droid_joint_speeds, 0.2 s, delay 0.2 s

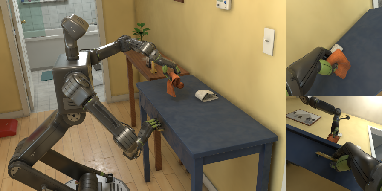R joints 45 25 -116 82 85 88 -36, 430 -6 50, 82 56 -10, 9 5 99, 4, tips 16 36 125, 21 54 127, 4 56 126, -13 54 122, -28 59 109. L joints 100 35 -89 108 57 -78 72, 540 85 279, 13 -1 -99, -99 7 -14, 12, tips 19 -47 120, 20 -75 125, 4 -72 125, -12 -68 122, -27 -70 110. Torso joints 291. Base. Camera 216 -1624 896, 9 92 -38, 99 -11 -5

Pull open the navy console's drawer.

[-0.05, 0.05, -0.01, 0.10, -0.06, 0.04, -0.08, 0.99, 0.004, 0.022, -0.009, -0.004, -0.024, -0.009, 0.000, 0.009, -0.005, 0.000, -0.021, -0.004, -0.001, -0.025, 0.000, 0.00, 0.00, 0.00, 0.01, 0.00, 0.00, 0.00, 1.00, 0.000, 0.000, 0.000, 0.000, 0.000, 0.000, 0.000, 0.000, 0.000, 0.000, 0.000, 0.000, 0.000, 0.000, 0.000, 0.000, 0.000, 0.000, 0.00]
